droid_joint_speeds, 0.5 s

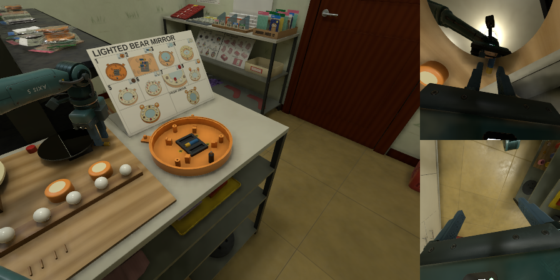R joints -9 116 23 120 -62 87 -143, 341 -338 207, 0 0 -100, 0 100 0, 110. L joints 89 65 -96 68 -88 84 -73, 496 509 40, 0 0 -100, 97 24 0, 28. Torso joints 309. Base. Head 17 39. Camera 111 25 448, 74 23 -63, 30 -96 0

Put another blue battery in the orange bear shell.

[0.00, 0.00, 0.00, 0.00, 0.00, 0.00, 0.00, 0.00, -0.06, -0.01, -0.01, -0.01, -0.01, -0.06, 0.02, 0.74, 0.000, 0.000, 0.000, 0.000, 0.00, 0.00]
